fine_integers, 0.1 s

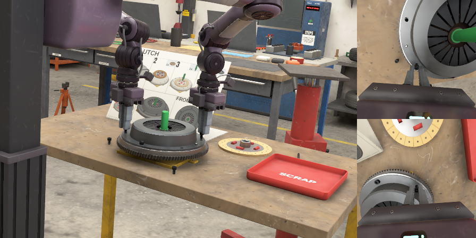R 476 -199 888, 0 0 -100, -27 -96 0, 10. L 346 4 882, 0 0 -100, -27 -96 0, 12. Base. Camera -870 -909 1296, 83 50 -24, 53 -84 9
47596,-19880,88802,31102,-4359,43,1035,34590,450,88238,31107,-4360,0,1177,0,0,0

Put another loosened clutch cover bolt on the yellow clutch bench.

47043,-20084,92033,30974,-5252,21,42,34546,470,89893,31102,-4372,3,42,7,-1,1
